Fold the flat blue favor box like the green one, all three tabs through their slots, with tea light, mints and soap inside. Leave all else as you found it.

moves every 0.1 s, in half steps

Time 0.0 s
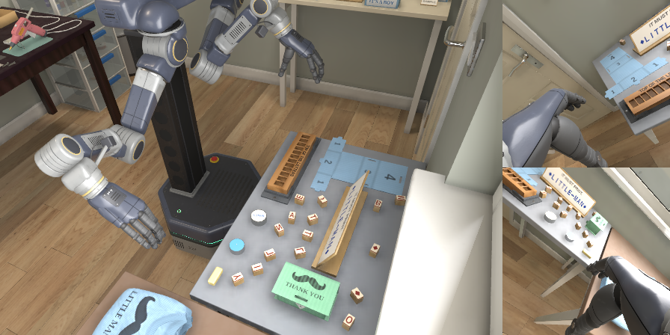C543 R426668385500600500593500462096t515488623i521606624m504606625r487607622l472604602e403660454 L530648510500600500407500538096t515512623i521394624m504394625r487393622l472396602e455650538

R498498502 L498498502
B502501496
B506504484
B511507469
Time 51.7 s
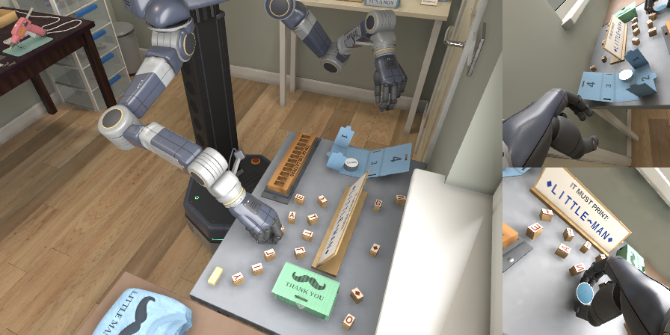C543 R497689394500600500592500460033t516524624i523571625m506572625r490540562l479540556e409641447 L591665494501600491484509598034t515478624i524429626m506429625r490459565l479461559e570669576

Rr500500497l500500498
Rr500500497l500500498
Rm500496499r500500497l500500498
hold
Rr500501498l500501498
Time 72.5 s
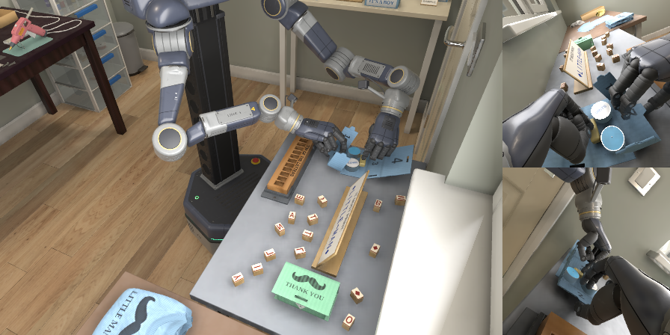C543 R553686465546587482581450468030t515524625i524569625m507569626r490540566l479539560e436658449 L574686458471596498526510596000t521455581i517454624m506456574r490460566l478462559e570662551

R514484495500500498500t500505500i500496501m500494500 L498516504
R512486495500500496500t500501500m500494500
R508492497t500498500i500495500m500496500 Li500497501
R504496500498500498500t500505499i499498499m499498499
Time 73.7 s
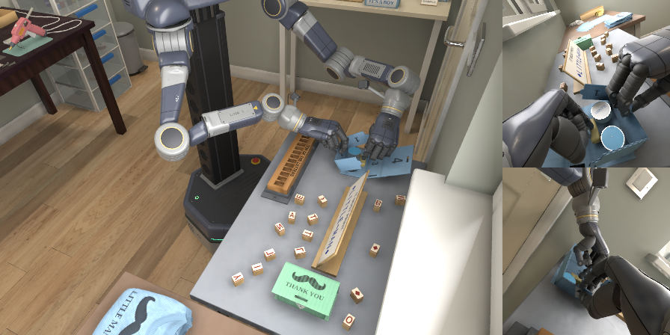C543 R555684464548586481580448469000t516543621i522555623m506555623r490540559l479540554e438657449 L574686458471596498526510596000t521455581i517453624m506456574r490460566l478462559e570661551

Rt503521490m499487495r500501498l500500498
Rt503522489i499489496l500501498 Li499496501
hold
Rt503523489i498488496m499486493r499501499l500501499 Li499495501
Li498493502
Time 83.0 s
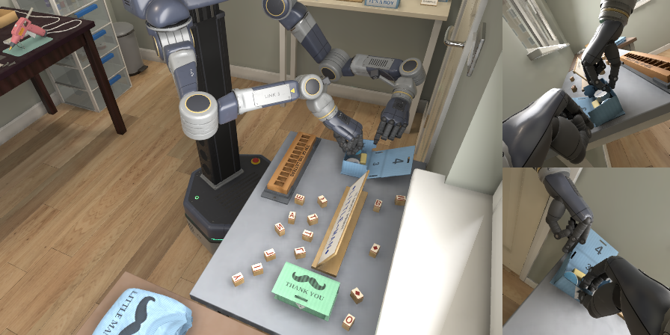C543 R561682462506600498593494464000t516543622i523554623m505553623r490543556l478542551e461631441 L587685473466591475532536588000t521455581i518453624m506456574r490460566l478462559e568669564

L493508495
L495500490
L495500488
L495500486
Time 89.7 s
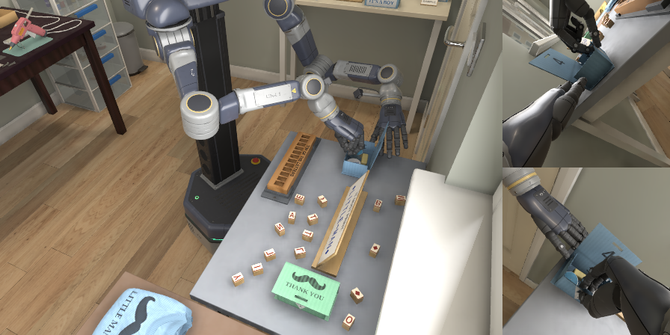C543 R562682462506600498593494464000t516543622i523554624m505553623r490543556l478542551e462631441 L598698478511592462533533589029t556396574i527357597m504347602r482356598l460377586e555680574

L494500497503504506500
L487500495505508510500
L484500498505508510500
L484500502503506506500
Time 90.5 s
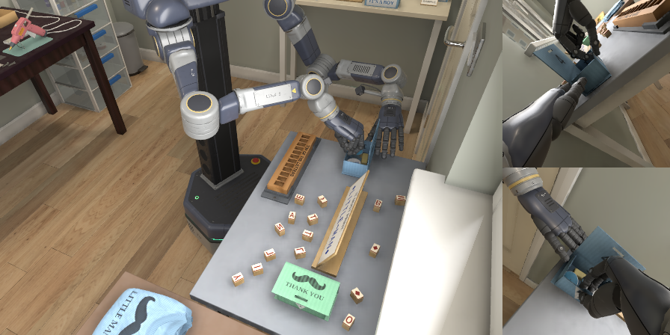C543 R562682462506600498593494464000t516543622i523554624m505553623r490543556l478542551e462631441 L594698478500594465534533588029t556396574i524357598m504347602r482356598l460377586e557678573

L492500501500504498500i505499498
Rt503524488i498489495m500489494 Li506501500
R500512498t502518492i499492496m500492496 L496500500i506500498
R496508498t501506498i500498499m500498499 L502500496i507498496
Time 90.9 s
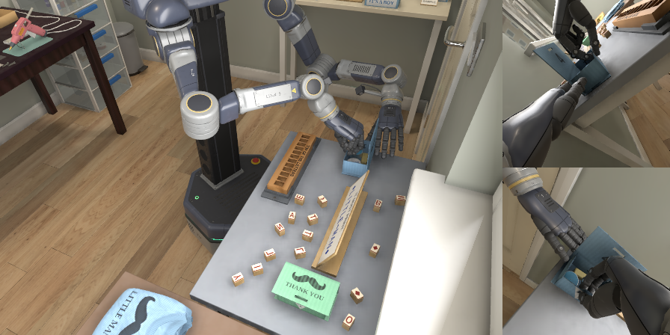C543 R562682462505600498593494464000t516542622i523553623m504553623r490543556l478542551e462631441 L594699478499594465534533588028t556396574i525359599m504347602r482356598l460377586e558678573

R494502501t500499500i500502500m500501500 L512498495i506498497
Rt500498500i500503501m500502500 L526492503
R496502500t500497500i500503500m500503500 L534482515500498498500i500500501
Rt500497500i500504500m500504500 L522460516498492500500i497500501
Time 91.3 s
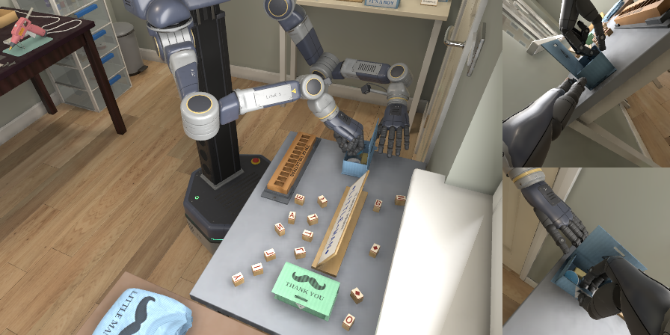C543 R562683462505600498593495463002t516539622i523557624m504556623r490543556l478542551e462631441 L599697479500594465535533588029t556396574i530357596m504347602r482356598l460377586e561676573

R496492502i500502500 L507442511498488504500
R498466502t499496501i500503501m501504501r500500503l500499501 L497434510498486504500i497500500
R493442495t499491502i501507501m501508502r500499504l501498505e497468492 L491430507496484504500
R476434478498496496500t499482502i501515501m501516502r500496505l500498504e470466485 L486430505497484506500
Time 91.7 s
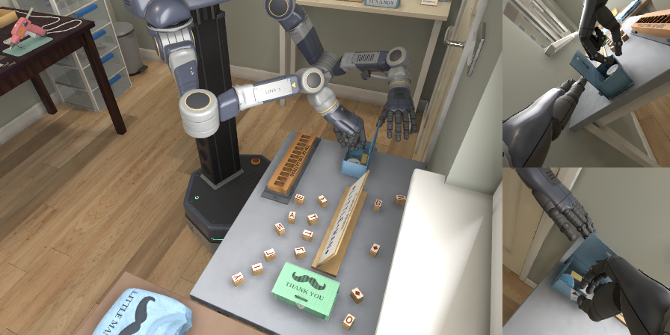C543 R561676462505600498593495463013t515534623i523562625m505562624r490543559l478541552e461627440 L599683481501593463524536590029t556396574i527357597m504347602r482356598l460377586e561676574

R455436456497494490500t500476501i500521501m501521501r500498505l501499506e436476480 L484432502499482506500
R435450434497492486500i500517500m501517500r500500504e397492480 L471446489497474506500
R421462418494490482500t500489500i500510500r500501503l501499504e376504488 L455464474495466507500
R417468416494488482500m500504500r500500502l500500502e375510501 L446482463495460507500
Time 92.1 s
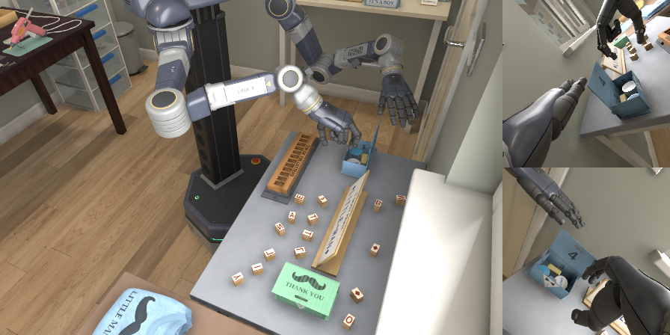C543 R549664448515599495594484469057t515511624i524583625m506583625r490541564l479539558e441625436 L593671478503592461504539592029t556396574i526357596m504347602r482356598l460377586e558678573

R426470425496490484500l500500501e388510509 L444492460495458507500
R444476443497492488500r500499501 L448498463495464507500
R462486462497494492500 L461498470494470505500
R482492482r500500501 L480498484
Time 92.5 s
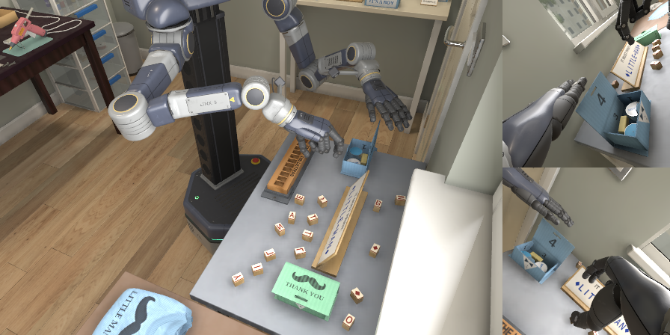C543 R536659434525597494594474476060t515509624i524584626m506584625r490540566l479539559e421627438 L583670470511591459477542588029t556396574i526357596m504347602r482356598l460377586e550682570

L494500499498496500500
R500500502
L500500502500500500500
hold
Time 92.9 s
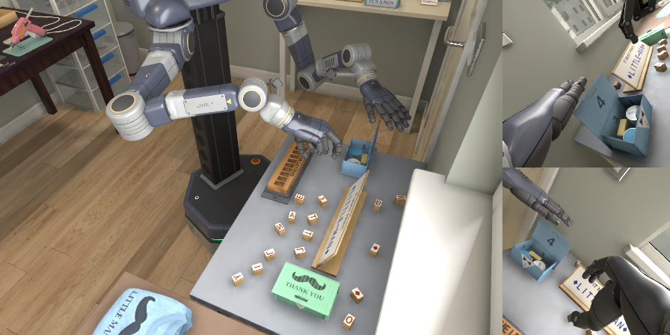C543 R536659433525597494594474476060t515509624i524584626m506584625r490540566l479539559e421627439 L582670469511590459475543587029t556396574i526357596m504347602r482356598l460377586e549683570

hold
hold
hold
L500498504
R500498504
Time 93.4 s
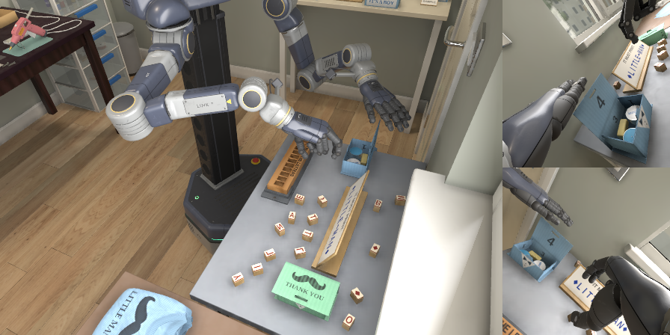C543 R536659433525597494594474476060t515509624i524584626m506584625r490540566l479539559e421627439 L582670469511591459475542587029t556396574i526357596m504347602r482356598l460377586e549683570

hold
hold
R498498502 L498502502
L498516502
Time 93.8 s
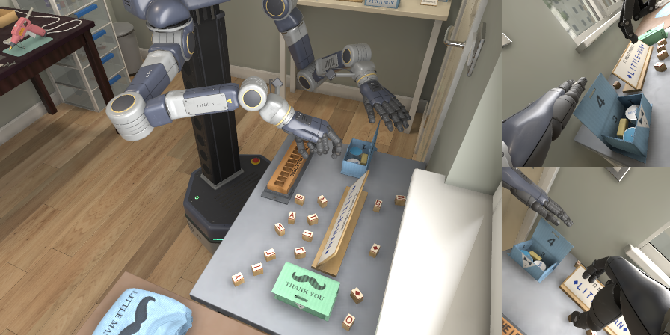C543 R536659434525597494594474476060t515509624i524584626m506584625r490540566l479539559e421627439 L582671469511591459475543587029t556396574i526357596m504347602r482356598l460377586e549683570

L496528502500502500500
L486528505
L475522511500502500500
L466516518
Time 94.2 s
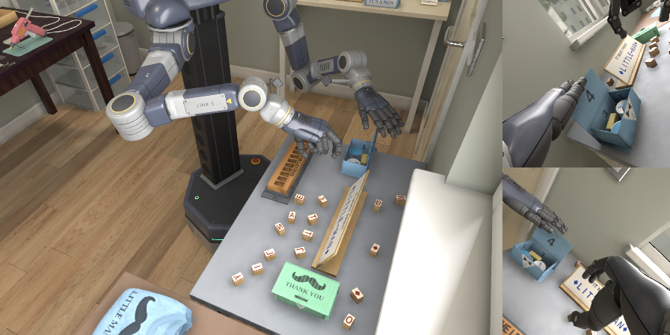C543 R536659434525597494594474476060t515509624i524584626m506584625r490540566l479539559e421627439 L578677471510591459476542587029t556396574i526357596m504347602r482356598l460377586e543685573

L460514522
L458516522i500501501
L460524520i501501502
L464534518i501501502
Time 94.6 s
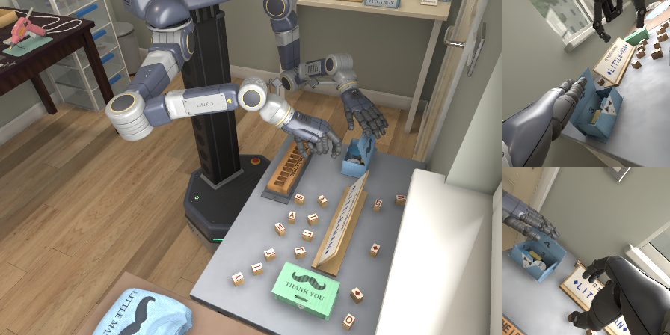C543 R536659434525597494594474476060t515509624i524584626m506584625r490540566l479539559e421627439 L569681475511590458476543587030t556396574i527355594m504347602r482356598l460377586e533688577

L469540515
L477540512i500502503
L483534510i500502503
L491528507i499502502
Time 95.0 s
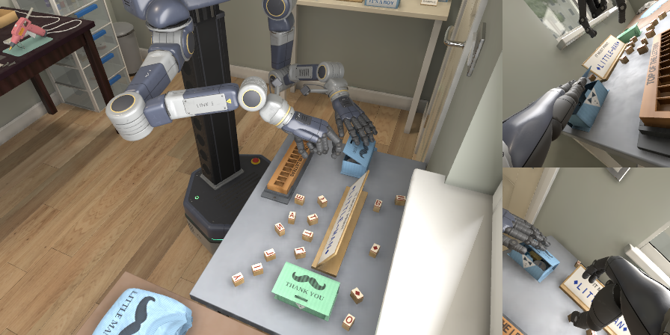C543 R536659434525597494594474476060t515509624i524584626m506584625r490540566l479539559e421627439 L565688477511590459476543587030t556396574i528356596m504347602r482356598l460377586e522689581

L496524504i499503503
L496520502i499501501
L496518502
L498518504i500498497
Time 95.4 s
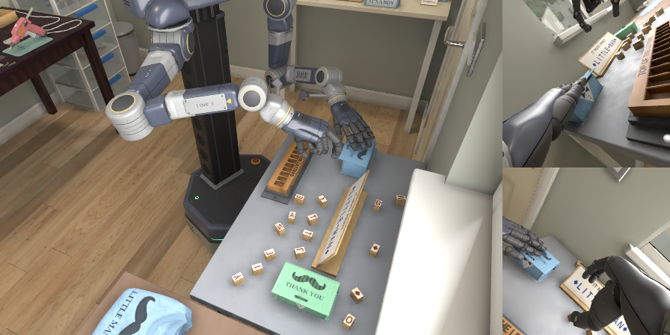C543 R536659434525597494594474476060t515509624i524584626m506584625r490540566l479539559e421627439 L564693477511590459476543587028t556396574i526359600m504347602r482356598l460377586e518689582

L498518504i500498497
L498518502i500498496
L500518502i500499497
L500514502i500500498
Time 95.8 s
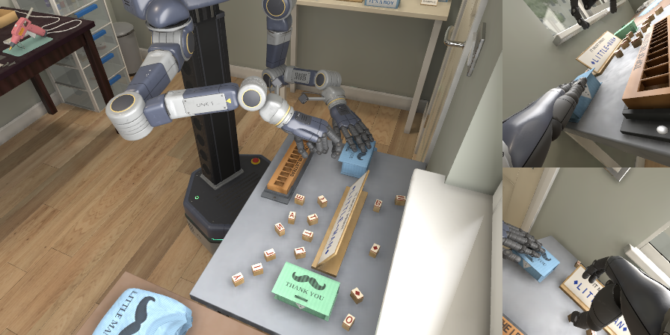C543 R536659434525597494594474476060t515509624i524584626m506584625r490540566l479539559e421627439 L564696477511590457477544587030t556396574i526356596m504345600r482354596l460377585e515689583

Li500501499m500501502
Li500504502
Li501501498m500502503r500501502
L498506502m500501501l501500500
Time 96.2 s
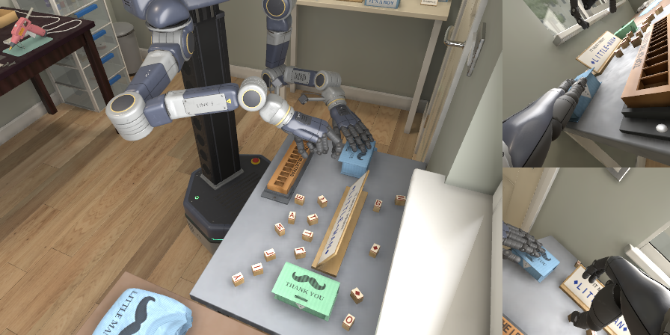C543 R536659434525597494594474476060t515509624i524584626m506584625r490540566l479539559e421627439 L564696477512590457477544587031t556396574i527356594m504345600r482353596l460377585e515689583

L498494502i500502500r500502503
L500480500i500500499r500502502
L500462500i500501502m500502502r500501501
L498446504i500500502r500501500
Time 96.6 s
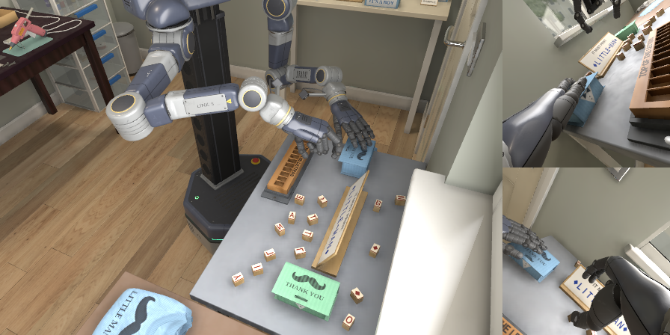C543 R536659433525597494594474476060t515509624i524584626m506584625r490540566l479539559e421627439 L564690477511591459476542587029t556396574i527357595m504346602r482355598l461377585e518689582

L498436520502498500500i500501503r500500499l499500500
L500432542502494502500i500502503
L503440570504488504500i500501502r500499500
L503452592508484501500
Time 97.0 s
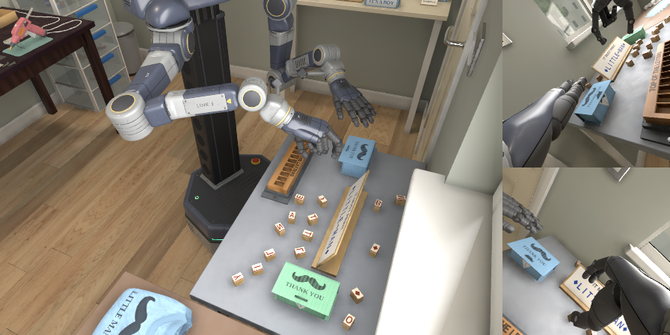C543 R536659433525597494594474476060t515509624i524584626m506584625r490540566l479539559e421627439 L564678486512591461471541587028t556396574i527358598m504347602r482355597l460377585e520689581

L502460598508484503500i500499500
L503464592508486503500i500499499
L503474572506490501500i500499499r500499499
L501482550504492502500
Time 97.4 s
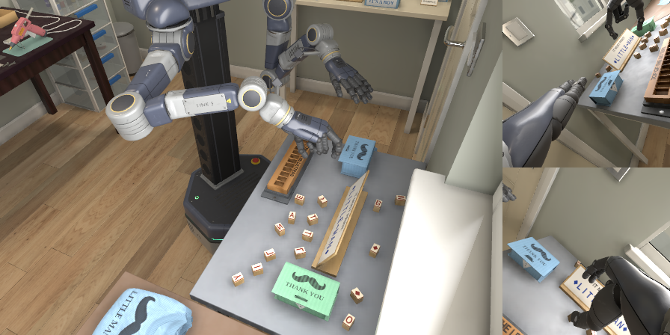C543 R536659434525597494594474476060t515509624i524584626m506584625r490540566l479539559e421627439 L564670507514593467461536585029t556396574i527357597m504347602r482354597l460377585e513689582

L501490528r500499498
hold
L500500502
Lr500499498
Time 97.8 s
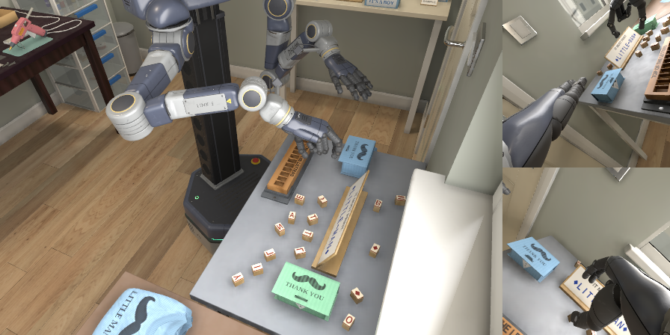C543 R536659434525597494594474476060t515509624i524584626m506584625r490540566l479539559e421627439 L564669509514594469460535585029t556396574i527357597m504347602r483356599l460377585e513689582

hold
hold
Lr500498497
hold
